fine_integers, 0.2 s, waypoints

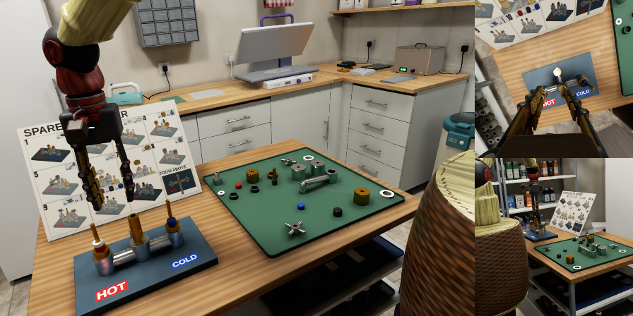R 571 484 179, 0 1 -100, -35 -94 0, 48. Base. Camera -20 533 486, 78 -46 -42, -54 -84 -7
57071,48361,17879,-30881,5507,51,4843,0,0,0

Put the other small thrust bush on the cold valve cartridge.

58383,45145,16950,-30295,8181,61,4844,10,10,3
